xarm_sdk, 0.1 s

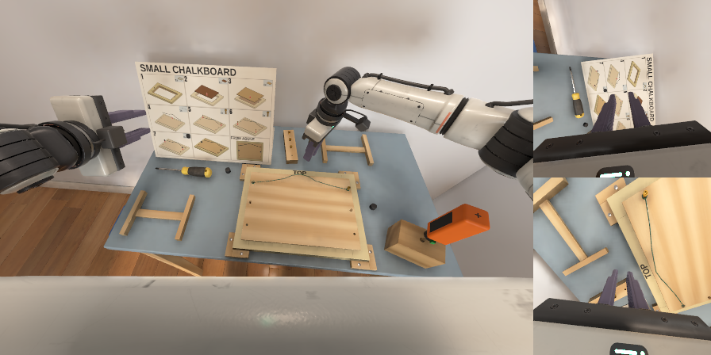R 565 -143 60, 9 8 -99, -76 65 -2, 21. L 501 296 251, 85 0 -52, 52 -1 85, 30. Base. Head 0 57. Camera 140 0 569, 55 0 -84, 0 -100 0
right.set_servo_cartesian([565.3, -143.5, 59.5, -179.1, 6.5, -130.6])
right.set_gripper_position(138)
left.set_servo_cartesian([501.2, 296.0, 251.0, 121.5, -0.2, 89.7])
left.set_gripper_position(196)
base.move(0.0, 0.0, 0.0)
head.move(0.1, 56.9)

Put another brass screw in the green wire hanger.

right.set_servo_cartesian([599.7, -110.9, 66.4, -179.8, 10.1, -136.7])
left.set_servo_cartesian([501.3, 296.1, 251.3, 121.5, -0.2, 89.6])
base.move(-0.1, 0.0, 0.0)
